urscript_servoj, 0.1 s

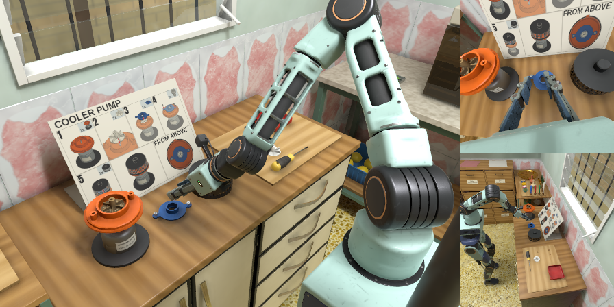R joints 40 51 54 138 29 -45 123, 535 94 967, 69 14 -71, 21 -98 0, 34. Torso joints 445. Base. Camera -81 547 1637, 56 -59 -59, -71 -70 3
servoj([0.6921, 0.8878, 0.9479, 2.4032, 0.5136, -0.7917, 2.1429])
rq_move(193)
set_torso([0.445])
set_base([0.000, 0.000, 0.0000])

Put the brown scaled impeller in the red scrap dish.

servoj([0.7049, 0.7184, 1.0428, 2.4196, 0.6386, -0.6551, 2.1116])
set_base([0.000, 0.000, 0.0001])
